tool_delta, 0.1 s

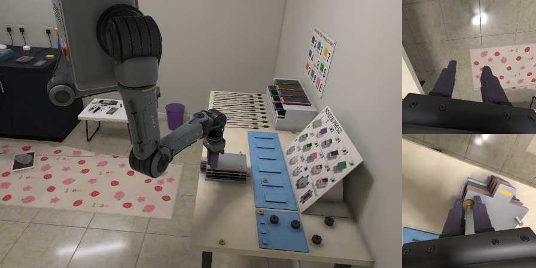R 72 745 1003, 0 100 0, -42 0 91, 19. L -217 641 1258, 2 100 -1, -93 2 36, 44. Base. Camera 828, 2 52 86, 100 -3 0

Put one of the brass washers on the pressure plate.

R500500500500500500512 B500500500
